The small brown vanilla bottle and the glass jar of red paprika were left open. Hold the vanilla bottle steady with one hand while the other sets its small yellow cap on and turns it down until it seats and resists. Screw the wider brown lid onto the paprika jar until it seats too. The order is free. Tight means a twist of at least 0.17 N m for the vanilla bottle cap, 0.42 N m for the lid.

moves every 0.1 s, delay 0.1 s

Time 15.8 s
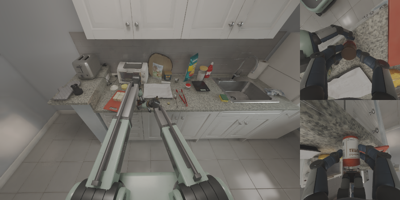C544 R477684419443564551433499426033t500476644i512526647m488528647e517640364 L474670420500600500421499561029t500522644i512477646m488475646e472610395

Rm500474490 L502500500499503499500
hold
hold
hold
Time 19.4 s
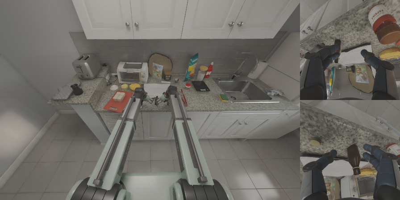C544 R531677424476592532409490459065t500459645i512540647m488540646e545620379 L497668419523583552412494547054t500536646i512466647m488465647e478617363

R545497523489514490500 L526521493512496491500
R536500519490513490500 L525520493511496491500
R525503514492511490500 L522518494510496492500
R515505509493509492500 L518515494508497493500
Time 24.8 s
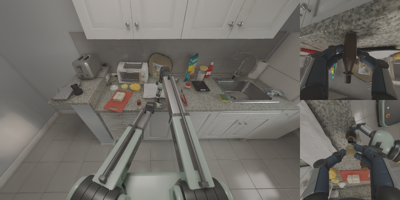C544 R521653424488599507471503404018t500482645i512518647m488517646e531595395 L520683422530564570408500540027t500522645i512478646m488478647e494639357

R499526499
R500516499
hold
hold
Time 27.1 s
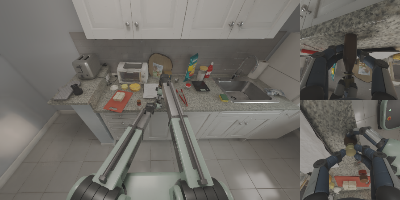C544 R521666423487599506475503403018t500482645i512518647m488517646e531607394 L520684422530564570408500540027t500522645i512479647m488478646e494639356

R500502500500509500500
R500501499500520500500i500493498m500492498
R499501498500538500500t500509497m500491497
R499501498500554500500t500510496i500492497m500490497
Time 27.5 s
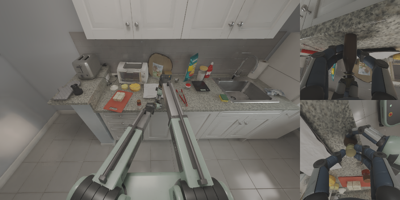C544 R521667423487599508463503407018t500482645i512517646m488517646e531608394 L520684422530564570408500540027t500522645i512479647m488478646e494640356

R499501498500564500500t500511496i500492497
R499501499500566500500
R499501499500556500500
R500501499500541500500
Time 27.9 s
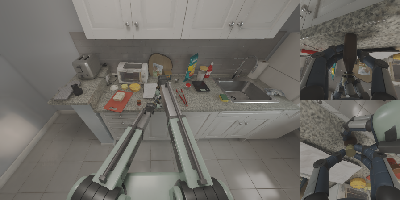C544 R521667423495599514413503452018t500482645i512517646m488516646e527608390 L520684422530564570408500540027t500522645i512479647m488478646e494640356

R500501499500524500500
hold
hold
hold
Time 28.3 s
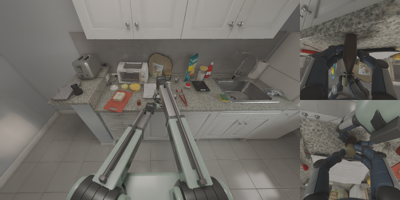C544 R521667423499599515403502477018t500482645i512517646m488516646e525608389 L520684422530564570408500540027t500522645i512479647m488478646e494640356

hold
R500500500498500499500t500508497i500494498m500493498
R500499500496500499500t500503499i500498499m500498499
R500500501492500499500t500499500i500501500m500501500
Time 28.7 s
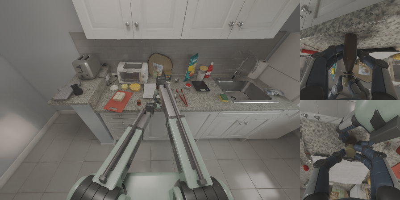C544 R521667423499599514402502478018t500482645i512517646m488516646e525608389 L520684422530564570408500540027t500522645i512479647m488478646e494640356

R501500501489500499500t500497500i500503500m500503500
R501500501489500500500t500495500i500505500m500505500
R501500501492500500500t500492500i500509500m500509500
R501500500495500500500t500494500i500507500m500509500
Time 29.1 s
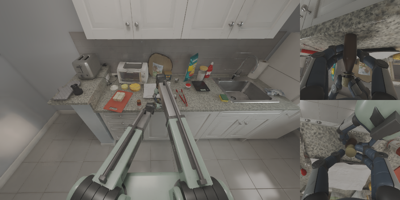C544 R521667423500600503402501478026t500478645i512521646m488520646e524607395 L520684422530564570408500540027t500522645i512479647m488478646e494639356

R500499500i500504500m500505500
Rm500501500
hold
hold
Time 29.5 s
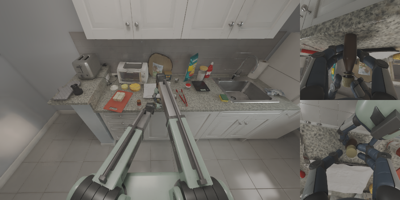C544 R522667423500600500402500478036t500473645i512526646m488527646e525607398 L520684422530564570408500540027t500522645i512479647m488478646e494639356

Rt500505500i500496500m500496500
Rm500496500
Rt500505500i500496500m500496500
Rt500505500i500496500m500496500
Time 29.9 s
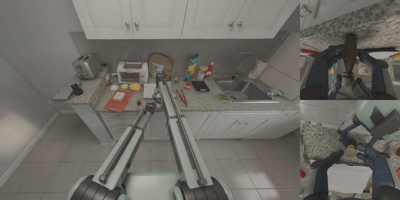C544 R522667423500600500402500478029t500477645i512523646m488523646e525607398 L520684422530564570408500540027t500522645i512479647m488478646e494639356

Rt500505500i500496500m500496500
Rt500505500i500496500m500496500
Rt500505500i500496500m500496500
Rt500501500i500501500m500501500
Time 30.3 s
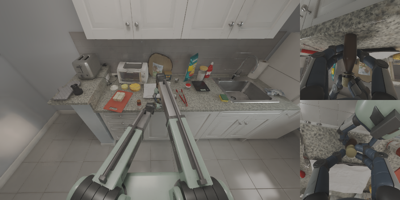C544 R522667423500600500402500478021t500482646i512520646m488520646e525607398 L520684422530564570408500540027t500522645i512479647m488478646e494639356

Rt500510496i500493498m500492498
Rt500521490i500484494m500484494
Rt500527485i500477491m500477491
hold
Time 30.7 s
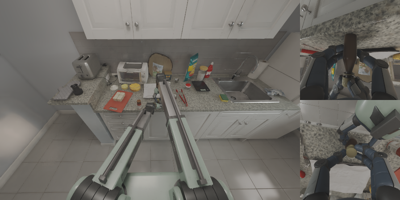C544 R522667423500600500402500478017t500485645i512519646m488518646e525607398 L520684422530564570408500540027t500522645i512479647m488478646e494639356

Rt500526486i500477490m500478491
hold
R500499500
R500500500
R500501499500504500500
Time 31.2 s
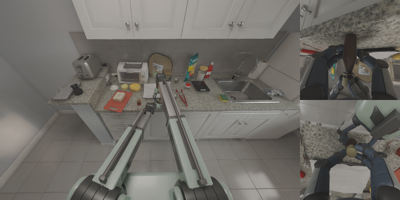C544 R521667423500600500402500478016t500485644i512518646m488517646e525607398 L520684422530564570408500540027t500522645i512479647m488478646e494639356

R500501499500511500500
R500500499500525500500
R500500499500542500500
R500500498500556500500
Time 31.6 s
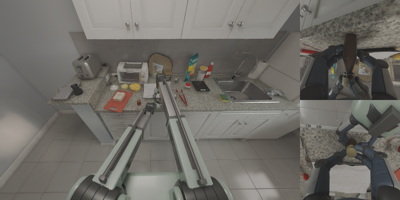C544 R521667423500600500401500489016t500485644i512518646m488517646e525608398 L520684422530564570408500540027t500522645i512479647m488478646e494640356

R500500498500563499500
R499500498500566499500
R499500499500567500500
R499500499500567500500
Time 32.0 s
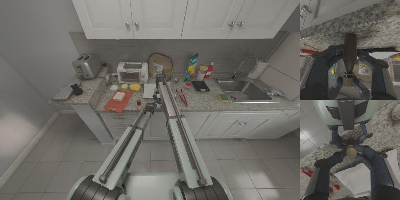C544 R521668422500600500415500552016t500485644i512518646m488517646e524608397 L520684422530564570408500540027t500522645i512479647m488478646e494640356

R499500499500567500500
R499500499499567500500
R498500499500567500500
R498500499500567500500
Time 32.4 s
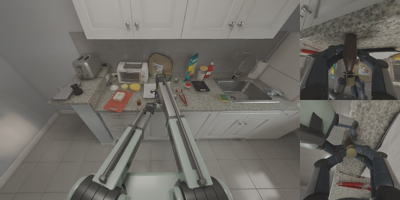C544 R521668422500600500474500597015t500485644i512518646m488517646e524608397 L520684422530564570408500540027t500522645i512479647m488478646e494640356

R498500500500567500500
R499500500500567500500
R499500500500567500500
R499500500500566500500
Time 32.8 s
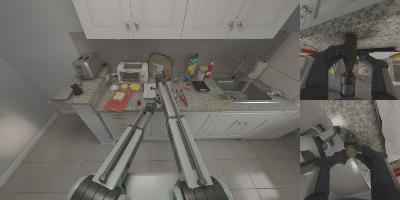C544 R521668422500600500548500588015t500485644i512518646m488517646e524608397 L520684422530564570408500540027t500522645i512479647m488478646e494640356

R499500501500566500500
R499500501500567500500
R500500501500567500500
R500500501500564500500
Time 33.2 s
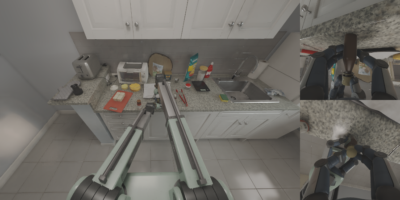C544 R520668423500600500595500531015t500485644i512518646m488517646e523608397 L520684422530564570408500540027t500522645i512479647m488478646e494639356

R500500501500557501500
R500500501500546501500
R501500500500533500500 L499499500
R501500500500521500500
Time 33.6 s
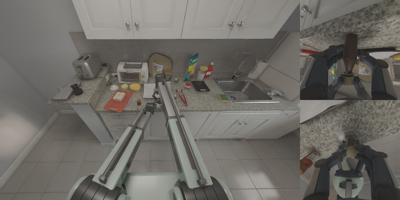C544 R520668423500600500594500466016t500485644i512518646m488517646e523608398 L520684422530564570408500540027t500522646i512480646m488477646e494640356

hold
R500500499t500525487i500479491m500477490
hold
hold
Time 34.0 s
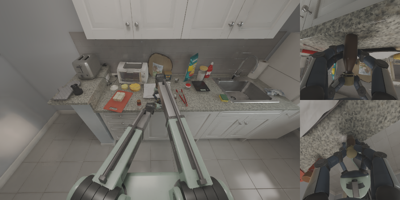C544 R520668423500600500587500450015t500485644i512517645m488518646e524608398 L520684422531564570408500540027t500522646i512480646m488477646e493640356

hold
Rt500513495i500489497m500488496
Rt500501500i500499500m500499500
Rt500498500i500502500m500502500
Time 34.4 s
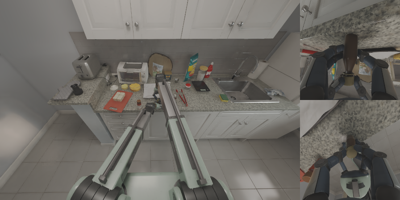C544 R520668423500600500586500450016t500485645i512516645m488518646e524608398 L520684422531564570409500540027t500522646i512480646m488477646e493640356

Rt500497500i500505500m500504500
Rt500489500i500512501m500510500
R500499500t500481500i500520501m500516500
Ri500514501m500511500
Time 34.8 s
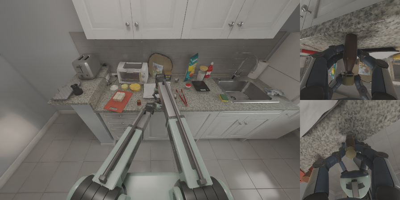C544 R520668423500600500586500449026t500479645i512521646m488523647e524608398 L520684422530564570408500540027t500522646i512479647m488478646e493640356

Rt500491500i500507500
Rt500498500
Rt500501500
hold
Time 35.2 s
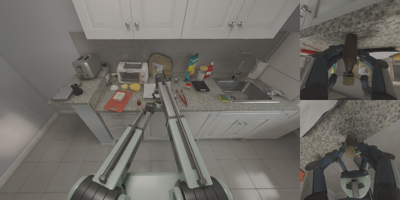C544 R520668423500600500586500449053t500464645i512534647m488534647e524608398 L520684422530564570408500540027t500522646i512479647m488478646e493640356

hold
R500496499
R500492499 Lt500488496i500508497m500508499
R500485498
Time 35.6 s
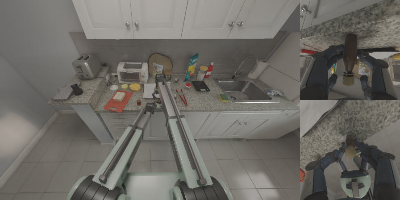C544 R520668423500600500586500449052t500465645i512534647m488534647e524608398 L520684422530564570408500540027t500522646i512479647m488478646e494640356

R500478498
R500473497 L501498502
R500473496 L503495506
R500477496 L503494516
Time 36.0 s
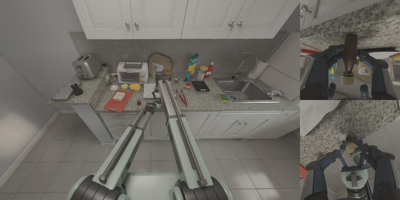C544 R521662423500600500586500449052t500465645i512534647m488534647e524603397 L520684422530564570408500540027t500522645i512479646m488477647e494640356

R500483497 L502495528i500509497m500509497
R500489498 L497497532
L493500526
L491501516
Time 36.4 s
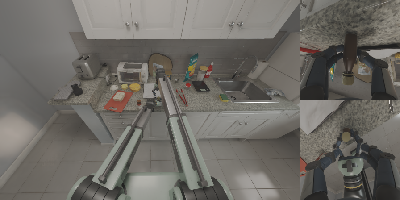C544 R521656422500600500586500449052t500465645i512534647m488534647e524598397 L521683429530564570408500540027t500522645i512479646m488477647e494639363

L493503507
L497503502
hold
hold
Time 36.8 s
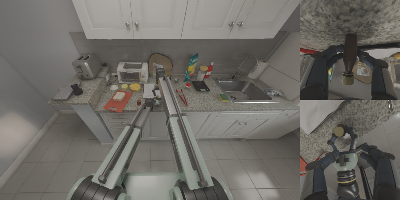C544 R521656421500600500586500449052t500465645i512534647m488534647e524598396 L518684433530564570408500540027t500522645i512479646m488477647e493640367

hold
Lt500491497i500506498m500507498
Lt500497499i500502499m500502499
Lt500501500i500499500m500499500
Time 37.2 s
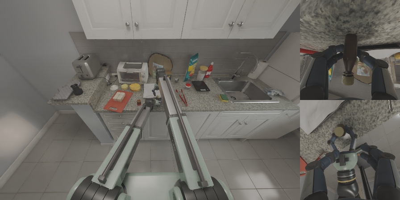C544 R521656421500600500586500449052t500465645i512534647m488534647e524598396 L518684433530564570408500540027t500522645i512479646m488477647e493640367

Lt500503500i500497500m500497500
Lt500505500i500495500m500495500
Lt500514500i500487500m500488500
Lt500511500i500489500m500491500
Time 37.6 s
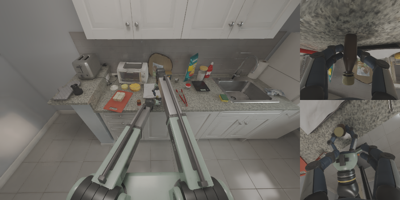C544 R521656421500600500586500449052t500465645i512534647m488534647e524598396 L518684433530564570408500540033t500525646i512476646m488474647e493640367

Li500493500
hold
hold
hold
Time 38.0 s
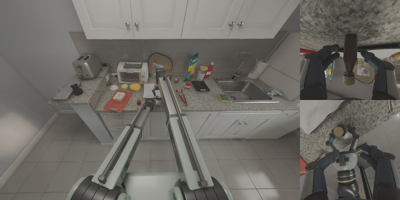C544 R521656421500600500586500449052t500465645i512534647m488534647e524598396 L518684433530564570408500540053t500536646i512466646m488466647e493640367

hold
R500494500t500488500i500512500m500512500 L498498495
R500489499t500481500i500519500m500519500 L496498490
R500480498 L491496480
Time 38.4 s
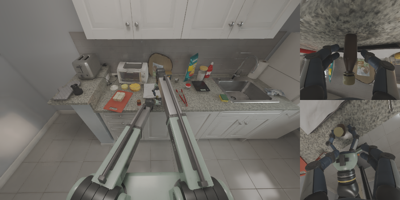C544 R521655421500600500586500449056t500463645i512536647m488536647e524597397 L518684433530564570408500540053t500536646i512466646m488466647e493640367

R500473496 L487494470
R500468495 L483493461
R500468494 L481492457
R501469494 L482493458
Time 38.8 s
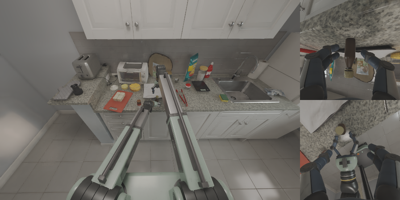C544 R521648421500600500586500449089t500446645i512552647m488552647e524591396 L515683425530564570408500540053t500536646i512466646m488466647e489638358

R501473493 L484494462
R501479495 L487496471
R500485496 L491497480
L495498489
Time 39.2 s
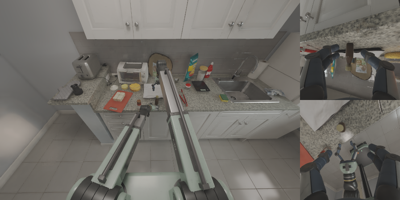C544 R521639419500600500586500449090t500446645i512553647m488552647e524583394 L509681412530564570408500540053t500536646i512466646m488466647e484637346

R500495499
hold
hold
hold
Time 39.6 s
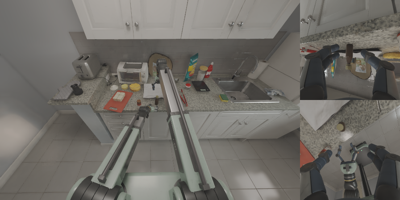C544 R521637418500600500586500449090t500446645i512553647m488552647e524582394 L508681409530564570408500540053t500536646i512466646m488466647e483636343

hold
hold
hold
hold
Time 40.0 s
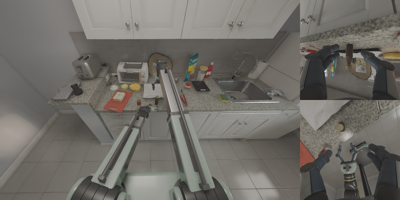C544 R521637418500600500586500449090t500446645i512553647m488552647e524582394 L508681409530564570408500540053t500536646i512466646m488466647e483636343

hold
hold
hold
hold
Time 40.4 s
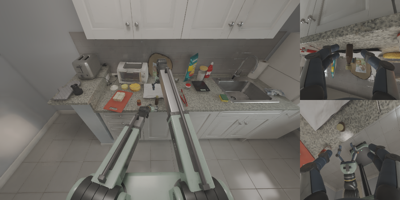C544 R521637418500600500586500449090t500446645i512553647m488552647e524582394 L508681409530564570408500540053t500536646i512466646m488466647e483636343

done
